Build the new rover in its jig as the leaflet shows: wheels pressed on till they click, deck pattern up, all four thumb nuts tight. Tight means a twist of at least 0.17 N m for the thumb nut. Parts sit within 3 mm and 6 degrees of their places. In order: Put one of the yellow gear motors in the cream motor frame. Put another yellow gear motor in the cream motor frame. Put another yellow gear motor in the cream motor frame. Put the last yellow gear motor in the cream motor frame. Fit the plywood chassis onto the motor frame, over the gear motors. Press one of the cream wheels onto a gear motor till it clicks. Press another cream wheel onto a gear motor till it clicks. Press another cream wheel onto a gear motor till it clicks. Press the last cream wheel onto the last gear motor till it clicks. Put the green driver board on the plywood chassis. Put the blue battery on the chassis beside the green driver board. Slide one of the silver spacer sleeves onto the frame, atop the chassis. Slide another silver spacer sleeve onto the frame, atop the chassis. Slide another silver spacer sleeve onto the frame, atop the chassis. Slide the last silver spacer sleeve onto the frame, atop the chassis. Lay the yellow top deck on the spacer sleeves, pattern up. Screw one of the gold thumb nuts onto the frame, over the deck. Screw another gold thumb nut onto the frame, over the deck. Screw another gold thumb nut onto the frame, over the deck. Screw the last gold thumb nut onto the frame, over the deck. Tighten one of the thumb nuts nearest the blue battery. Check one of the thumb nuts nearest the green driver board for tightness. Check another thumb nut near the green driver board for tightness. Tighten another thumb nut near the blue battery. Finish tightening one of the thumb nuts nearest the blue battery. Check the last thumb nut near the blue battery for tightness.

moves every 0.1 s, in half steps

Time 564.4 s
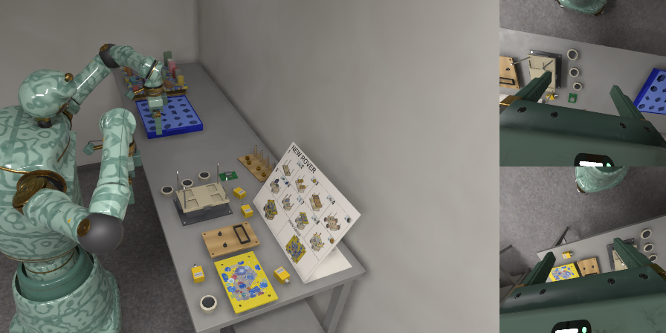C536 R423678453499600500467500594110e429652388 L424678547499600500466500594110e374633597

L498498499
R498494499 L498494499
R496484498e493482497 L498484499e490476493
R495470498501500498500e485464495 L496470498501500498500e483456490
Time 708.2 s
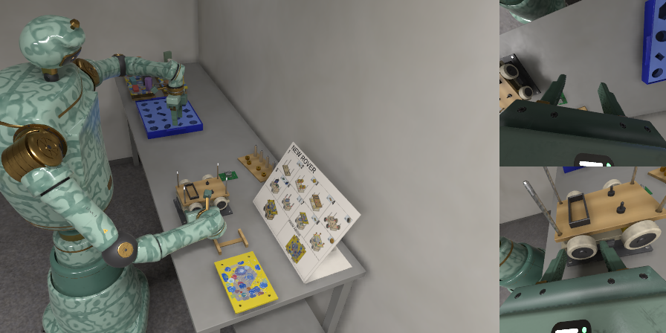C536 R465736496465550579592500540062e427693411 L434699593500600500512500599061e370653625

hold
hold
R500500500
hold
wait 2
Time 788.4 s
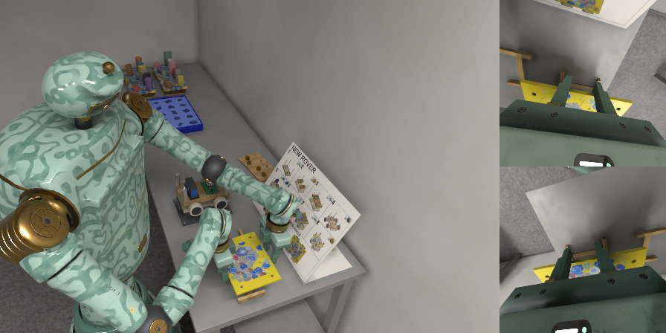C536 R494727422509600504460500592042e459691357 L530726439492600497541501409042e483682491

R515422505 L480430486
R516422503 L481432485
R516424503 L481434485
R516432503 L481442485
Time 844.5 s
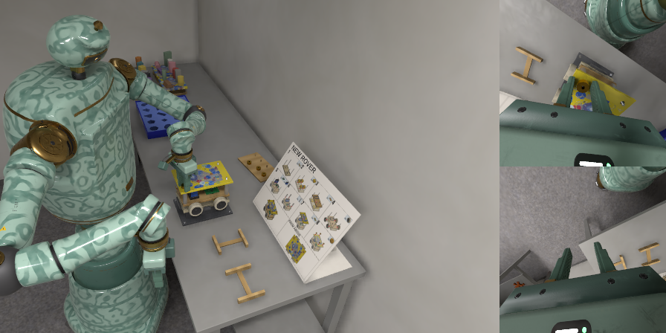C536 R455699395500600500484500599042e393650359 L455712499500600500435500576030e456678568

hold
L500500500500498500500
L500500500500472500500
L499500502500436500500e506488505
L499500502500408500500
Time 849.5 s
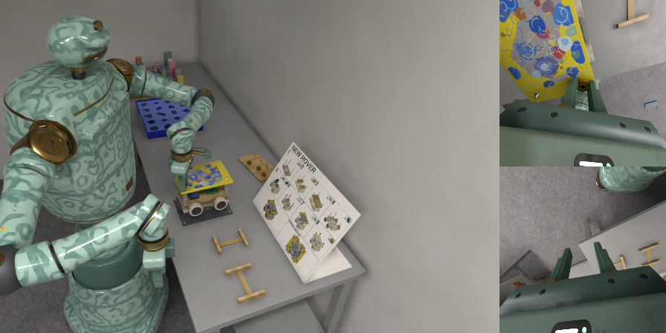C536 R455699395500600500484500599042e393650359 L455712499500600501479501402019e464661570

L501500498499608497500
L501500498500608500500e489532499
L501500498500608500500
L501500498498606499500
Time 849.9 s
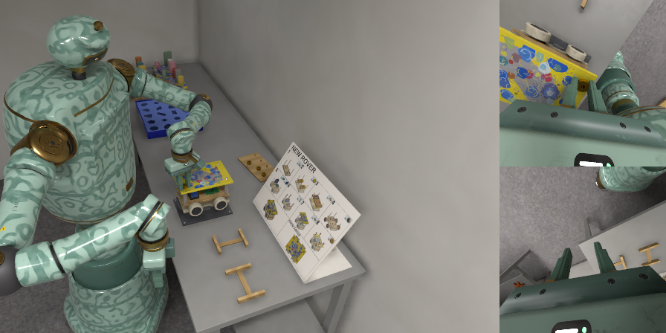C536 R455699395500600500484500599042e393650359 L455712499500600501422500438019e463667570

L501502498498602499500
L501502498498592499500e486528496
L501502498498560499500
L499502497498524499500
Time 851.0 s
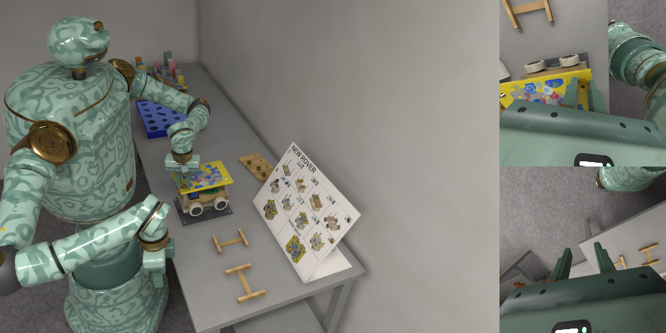C536 R455699395500600500484500599042e393650359 L455712499500600501400500498019e460671569

hold
L498500499500500500500
hold
hold
hold
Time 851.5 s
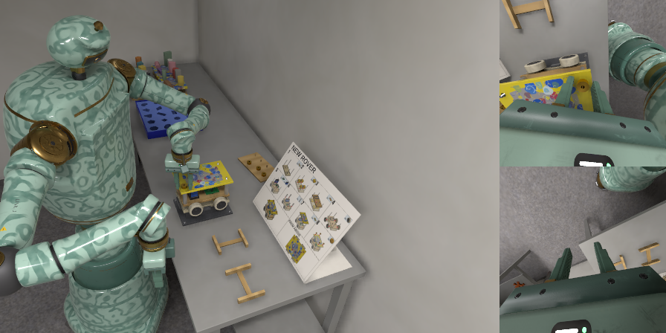C536 R455699395500600500484500599042e393650359 L455712499500600501400500498033e461671569

L500488500
L500476500498498499500
L507460508498492499500
L518452524500486500500
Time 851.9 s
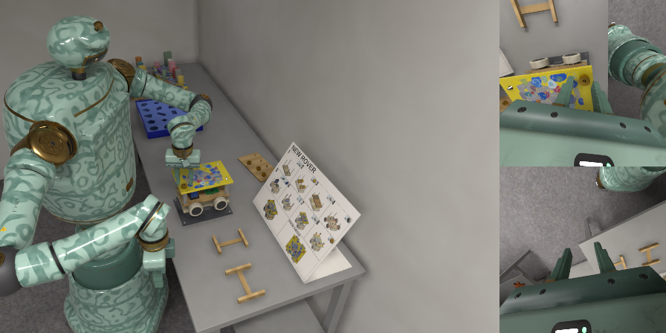C536 R455699395500600500484500599042e393650359 L456707499500600500400500496033e462667570

L536456543500474500500
L551468563500460500500
L566484578500448500500
L576498589500442500505e470490581
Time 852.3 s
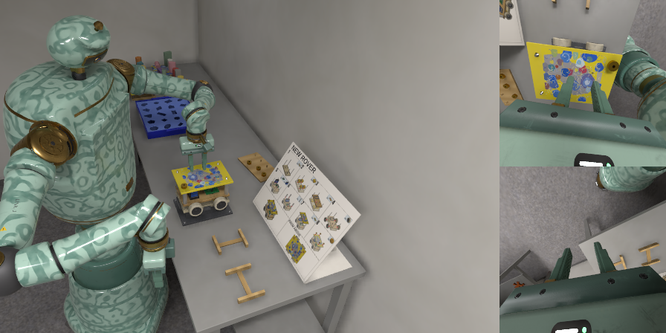C536 R455699395500600500484500599042e393650359 L468700514501600500407501464033e462659583

L579504593500440500500e465496576
L578506595500440500500e465494568
L577508592500440500500e467494558
L577514592500440500500
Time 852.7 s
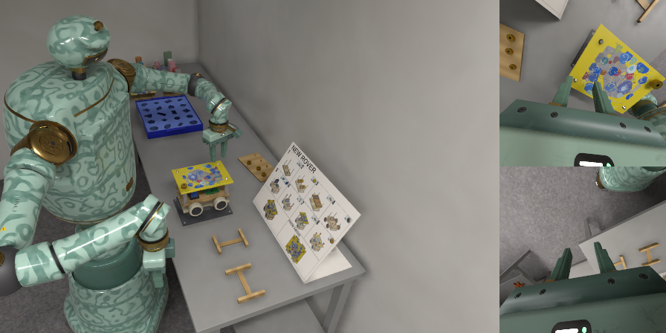C536 R455699395500600500484500599042e393650359 L485702534500600500432500427038e454658597

L574524589500442500500
L573536586501444498500
L570548582501446498500
L568558582501448498500
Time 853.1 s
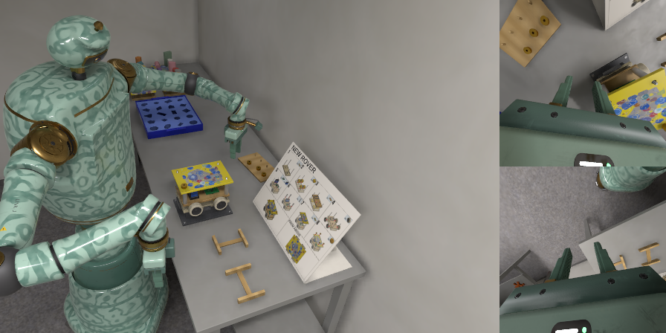C536 R455699395500600500484500599042e393650359 L500710552500600500467500406038e449659603

L567560579501448498500
L569562580501448498500
L568562577501448498500
L568562577501450498500
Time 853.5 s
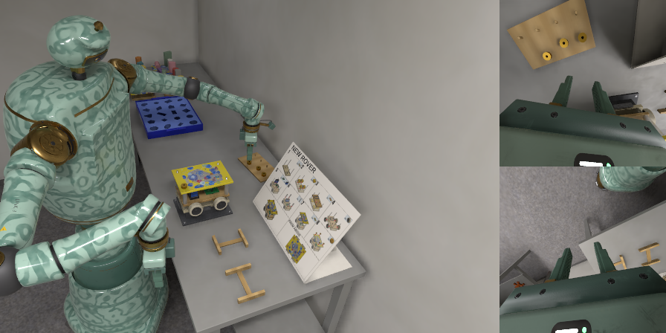C536 R455699395500600500484500599042e393650359 L512722567499600500501500400038e449663601

L562564572501454498500
L553566562501458498500
L538558542501470498500
L524546524502482496500
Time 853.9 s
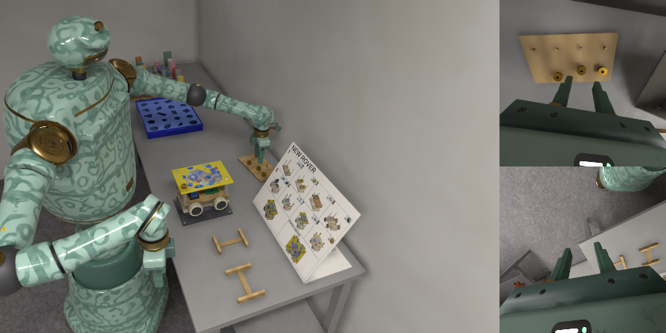C536 R455699395500600500484500599042e393650359 L524737582499600500532500405038e454667592

L513530510
L504518500
hold
L499502497
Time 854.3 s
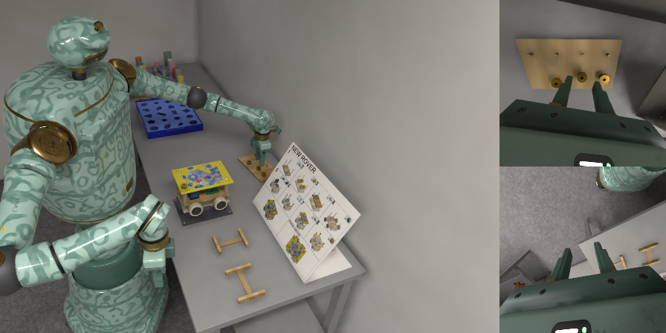C536 R455699395500600500484500599042e393650359 L525740582500600500533500406038e455668589

L500500500500500500500
hold
hold
hold
hold
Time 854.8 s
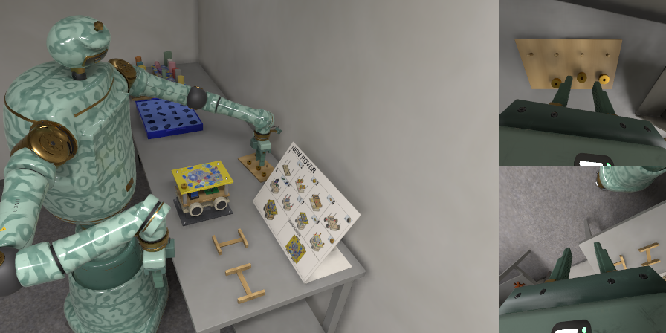C536 R455699395500600500484500599042e393650359 L525740582500600500533500406038e455668589

L498504499
L496510498
L496520498
L496526498
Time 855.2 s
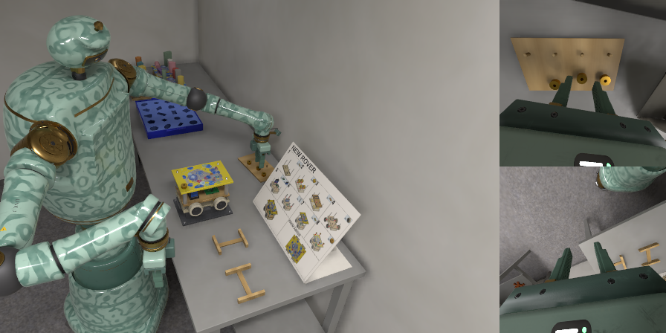C536 R455699395500600500484500599042e393650359 L524743582500600500533500406038e455669588

L496530500
L496530498
L498522499
L500514500
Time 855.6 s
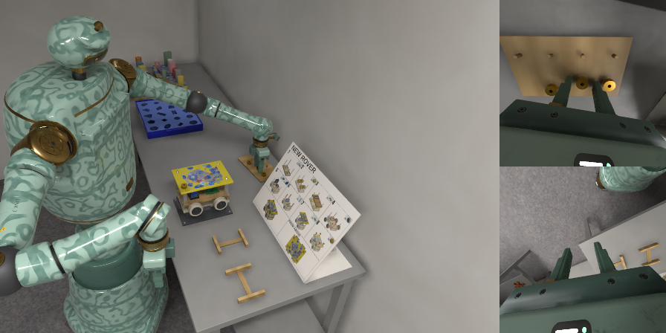C536 R455699395500600500484500599042e393650359 L524748582500600500533500406038e455671585

hold
hold
hold
L497498501500500500471
hold
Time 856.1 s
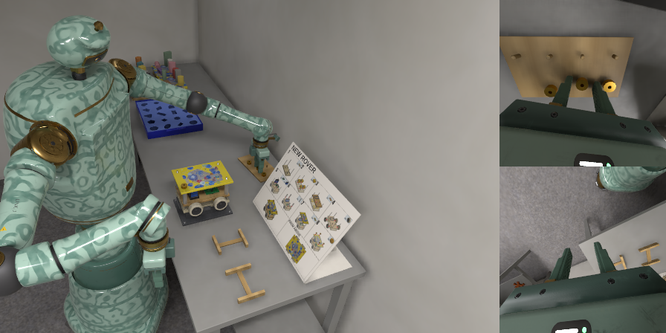C536 R455699395500600500484500599042e393650359 L524749582500600500533500406038e455671585

hold
L500500500
hold
hold
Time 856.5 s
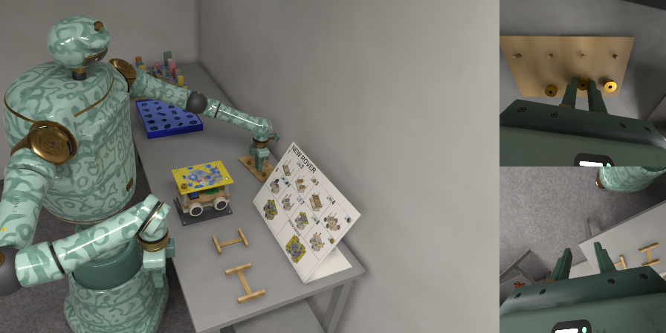C536 R455699395500600500484500599042e393650359 L524749582500600500533500406020e455671585

L500486500
L498470499500502500500
L491446491500510500500
L479430479500520500500
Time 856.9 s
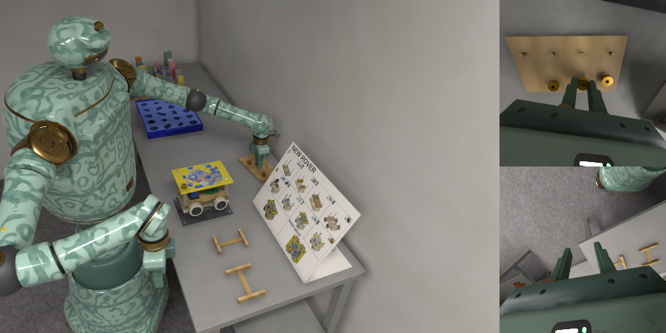C536 R455699395500600500484500599042e393650359 L523743581500600500531500405020e454670590

L457422463500538500500
L441420447499554502500
L429426435499566502500e475474550
L421432427498574504500
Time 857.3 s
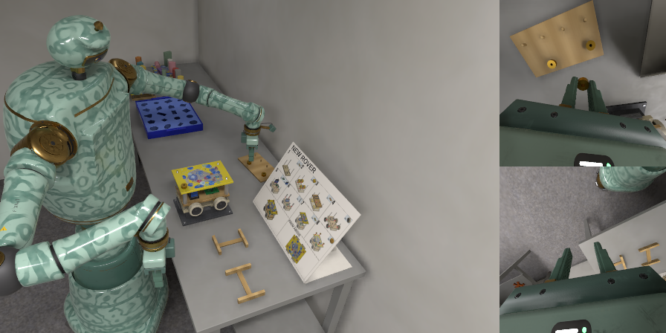C536 R455699395500600500484500599042e393650359 L513727571502600501495501400020e447666602

L418434423500578504500
L417432421501580503500
L419432422499580502500
L420436424499578502500
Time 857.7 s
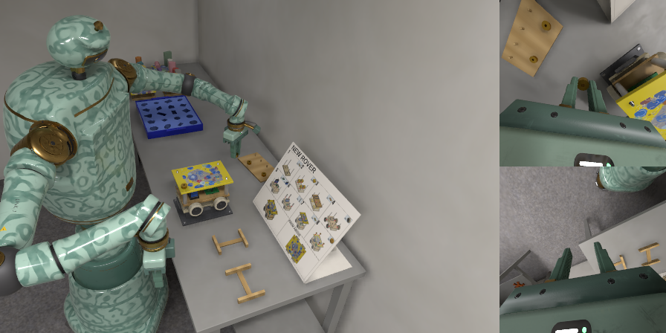C536 R455699395500600500484500599042e393650359 L496713554501600500442501419020e445661607

L425444428501572503500
L432460436501564503500
L449482453501550503500
L468500470499532502500
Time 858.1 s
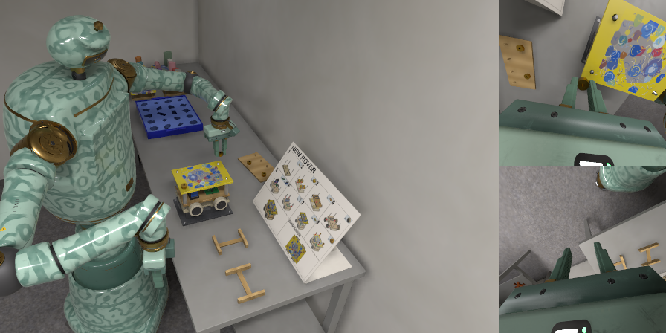C536 R455699395500600500484500599042e393650359 L483704541501600500412501453020e448659605

L483508484499516502500
L494510493
L498506499
hold
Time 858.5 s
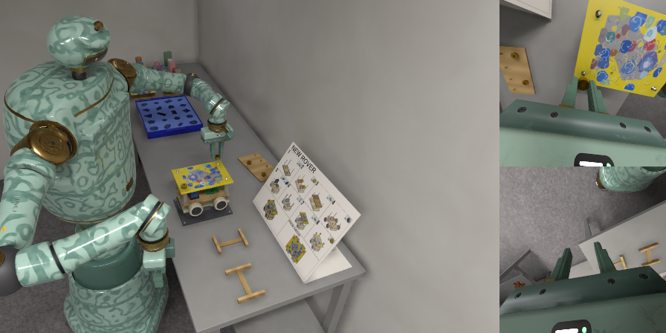C536 R455699395500600500484500599042e393650359 L481706539500600500409500459020e448661604

hold
L500500500
hold
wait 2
L502502496
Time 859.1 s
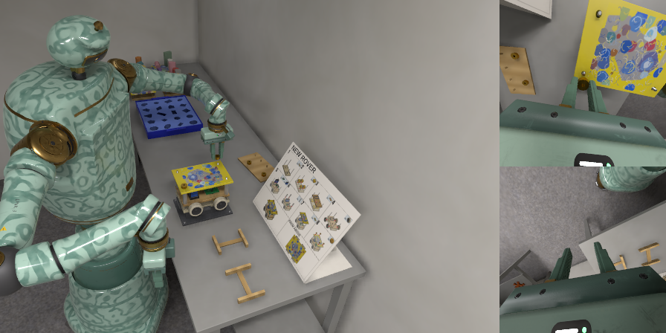C536 R455699395500600500484500599042e393650359 L481706539500600500409500459020e448661604

L503506493
L502512490
L504514491502500501500
L502514495
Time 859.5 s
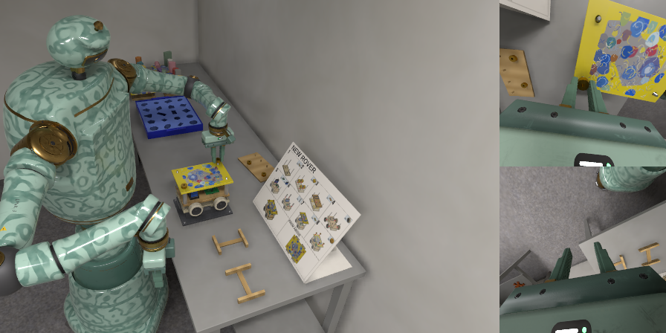C536 R455699395500600500484500599042e393650359 L481709538500600500409500459020e449662601

L501512498
L499510502
L500506500
hold
hold
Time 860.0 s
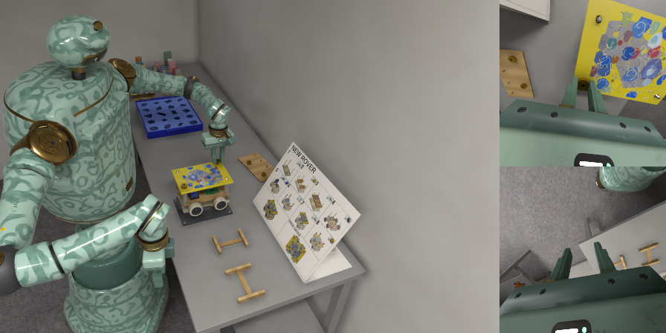C536 R454699395500600500484500599042e393650359 L482710537500600501409500459020e449663601

L500504500
L499502502500504500500
L499500502500530500500
L499500502500558500500
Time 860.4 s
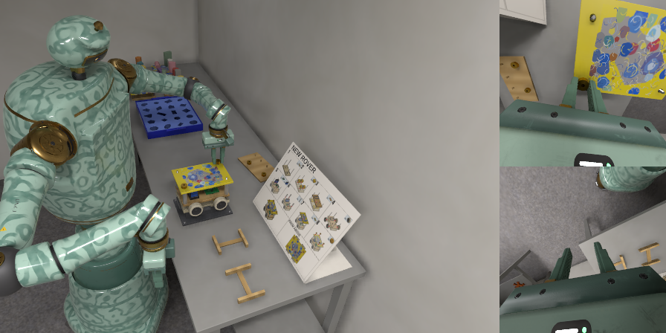C536 R455699395500600500484500599042e393650359 L482710537500600501404500473020e449663601

L497500501500570500500
L497500501500568500500
L498500499500542500500
hold
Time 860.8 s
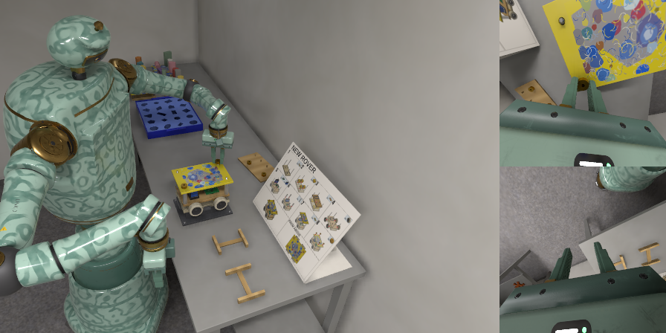C536 R455699395500600500484500599042e393650359 L482710537500600501401500511020e448665600

L498500499500502500500
hold
L498500499500500500511
hold
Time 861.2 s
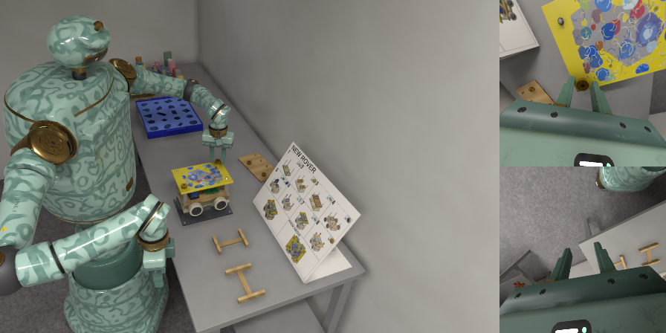C536 R455699395500600500484500599042e393650359 L482710537500600501401500512031e448666600

hold
L499500502
L499500502500494500500
L500500500500464500500
L500498500500430500500
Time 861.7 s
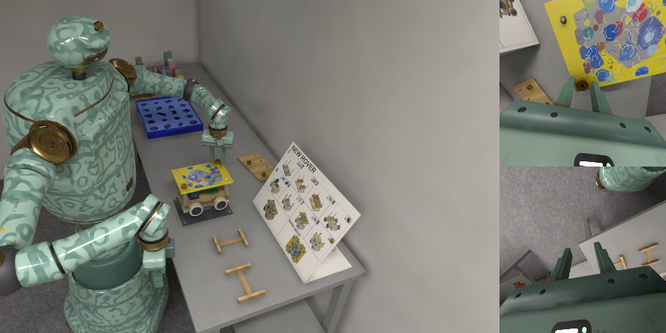C536 R455699395500600500484500599042e393650359 L482710537500600501400500501031e449665600

L500498500500406500500e503490503
L500498500498396499500
L499500502500392500500
L499500502500390500500
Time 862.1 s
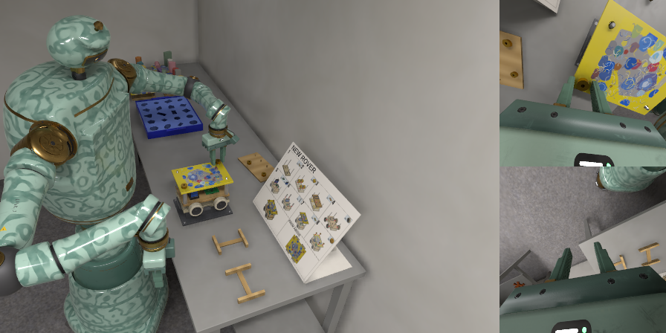C536 R455699395500600500484500599042e393650359 L482710537500600500419500441031e449662602

L500500500500392500500
L500498500500390500500
L498498499500390500500
L498498499500390500500
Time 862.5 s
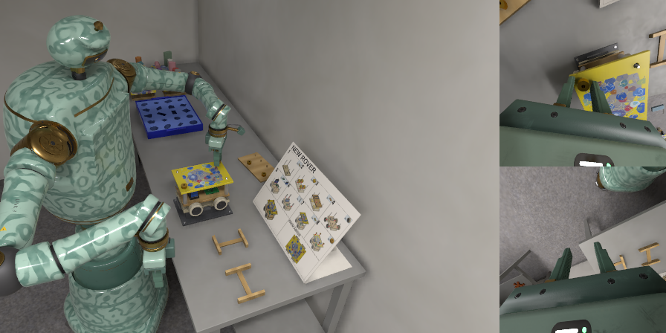C536 R455699395500600500484500599042e393650359 L482710537500600501496501400031e451658602

L500498500500390500500
L500500500500390500500
L500500500500392500500
L499498502500390500500
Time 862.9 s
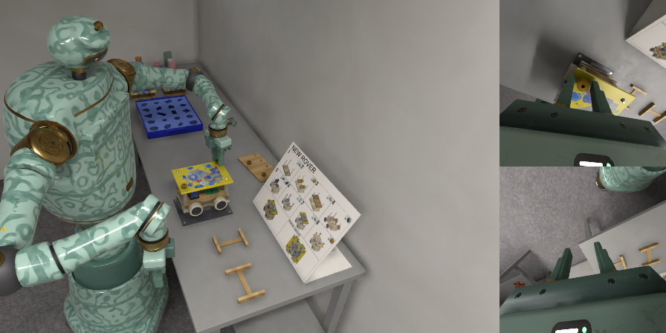C536 R455699395500600500484500599042e393650359 L482710537500600501570501429031e452654603

L499498502500392500500e501490503
L498500499500390500500
L498500499500390500500
L500498500500390500500
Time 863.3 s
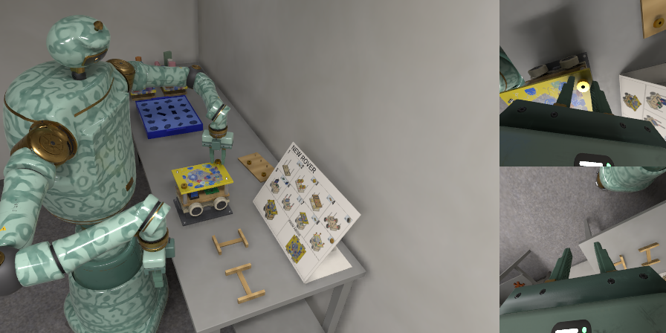C536 R455699395500600500484500599042e393650359 L482710537500600501600500491031e452651603

L500498500498392499500
L500500500500392500500
L498500499500390500500
L498498499500390500500
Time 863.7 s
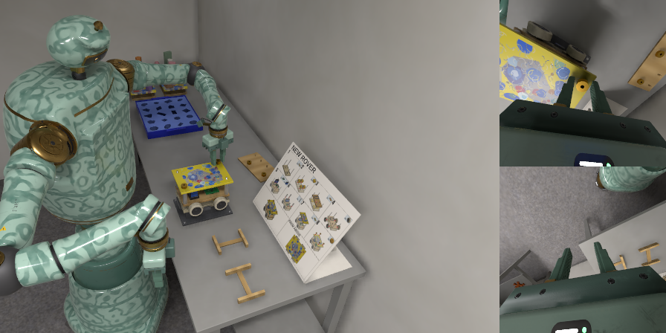C536 R455699395500600500484500599042e393650359 L482710537500600501568499573031e453648603

L499498502498390499500
L499500502498390499500
L498500499500392500500
L498498499499394502500
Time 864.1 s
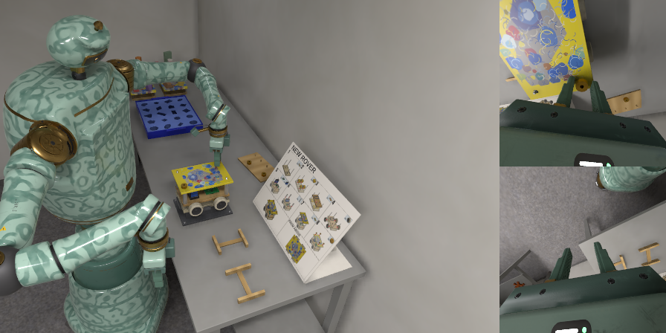C536 R455699395500600500484500599042e393650359 L482710537500600501494499600031e454644603

L500498500499400502500
L500498500500414500500
L498500499500448500500
hold
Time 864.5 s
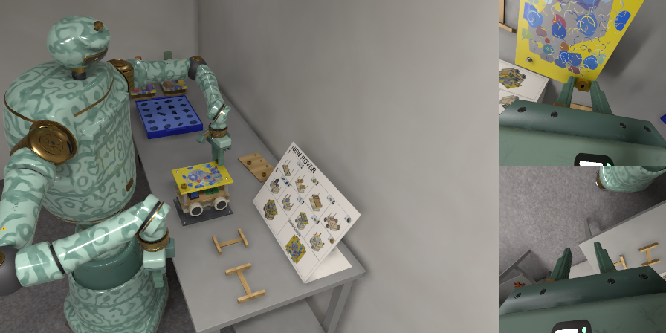C536 R455699395500600500484500599042e393650359 L482710537499600501439499579031e454642602

hold
L499498502500500500482
hold
hold
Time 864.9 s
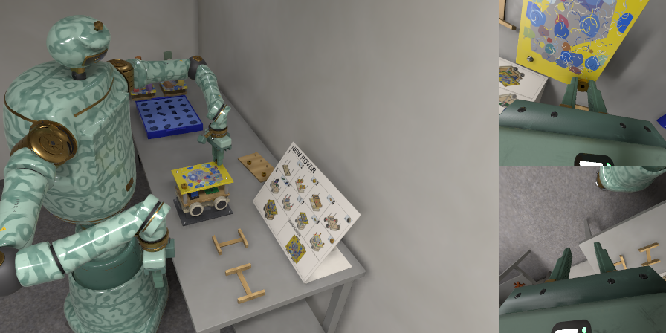C536 R455699395500600500484500599042e393650359 L481710537499600501438499578020e454642603

hold
L500498500501506498500
L500500500501536498490
L500500500500570500500
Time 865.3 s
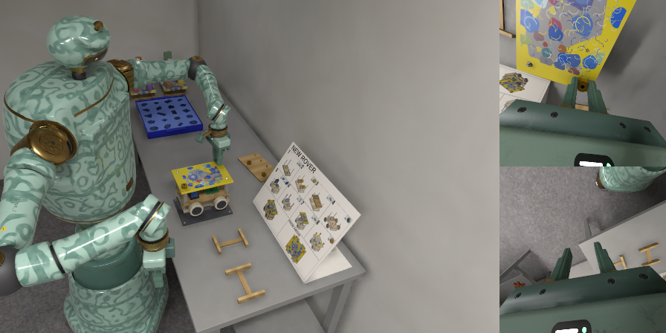C536 R455699395500600500484500599042e393650359 L481710537500600501453499588020e454642603

L500500500500594500500
L500500500500604500500
L500500500500610500500
L500500500500610500500
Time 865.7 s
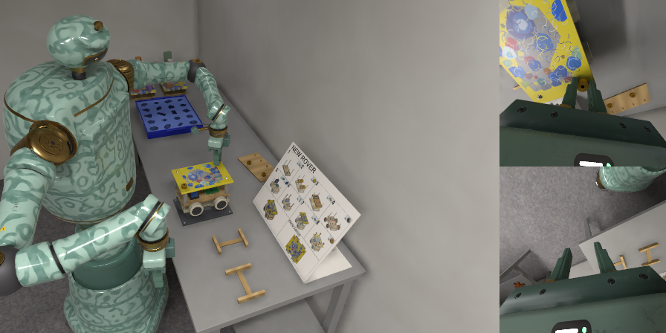C536 R455699395500600500484500599042e393650359 L481710538500600501527499596019e454645603

L500500500500610500500e496522500
L500500500500610500500
L500500500500608500500
L500500500500610500500
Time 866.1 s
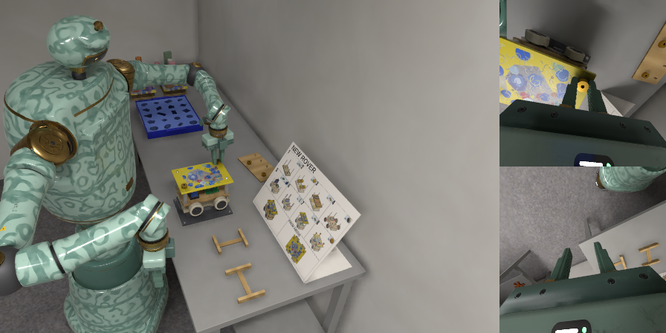C536 R455699395500600500484500599042e393650359 L482710538500600501588500547019e453649603

L500500500500612500500
L498500499500610500500
L498500499500610500500
L498500499500610500500
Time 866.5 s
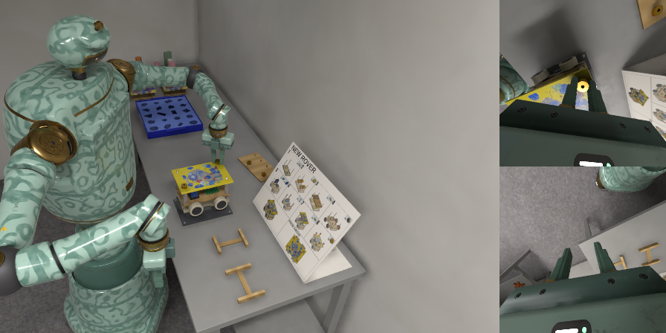C536 R455699395500600500484500599042e393650359 L482710538500600501595500469019e452652603

L498500499500610500500
L498500499500610500500
L498500499500610500500
L498500499500612500500
